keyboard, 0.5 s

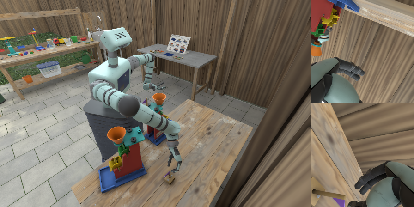R 65 733 425, -41 87 -29, 57 0 -82, 22, tips 12 22 104, 20 56 106, 5 57 105. L 65 697 1258, 93 -37 7, -8 -1 100, 75, tips 13 4 104, 20 -83 106, 5 -83 106. Base. Camera 867, -2 59 81, 100 3 0

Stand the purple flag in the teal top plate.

R> a9 f17 s5 q1 L> x1
